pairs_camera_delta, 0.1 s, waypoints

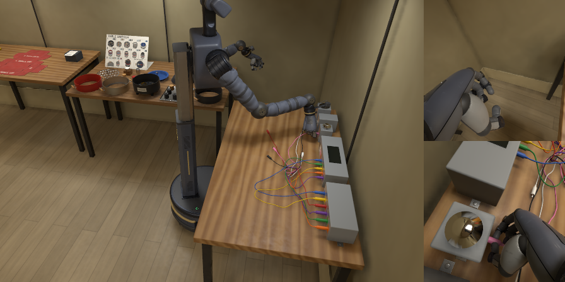R 619 -40 1956, 41 55 73, -25 83 -49, 0, tips 16 36 106, 19 56 109, 7 44 63, -10 43 56, -22 41 51. L 329 -505 2342, 19 92 33, -84 33 -44, 12, tips 17 -27 107, 17 -66 108, 6 -44 74, -10 -40 66, -21 -39 60. Base. Camera 2032, -1 -80 -60

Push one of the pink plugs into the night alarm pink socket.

R: position x=+2 y=+0 z=+0 grip=+1 thumb thumb_x=+0 thumb_y=-2 thumb_z=+0 index index_x=+0 index_y=+2 index_z=+0 middle middle_x=+0 middle_y=+0 middle_z=+0 ring ring_x=+0 ring_y=+0 ring_z=+1 little little_x=+1 little_y=-1 little_z=+0 | L: position x=+0 y=+0 z=-1 rotation rx=+0.1 ry=-0.4 rz=+0.2 grip=-1 index index_x=-1 index_y=-1 index_z=+0 middle middle_x=+0 middle_y=+0 middle_z=+0 ring ring_x=+0 ring_y=+0 ring_z=+0 little little_x=+0 little_y=+0 little_z=+0 | base forward=+0 left=+0 turn_left=+0.0
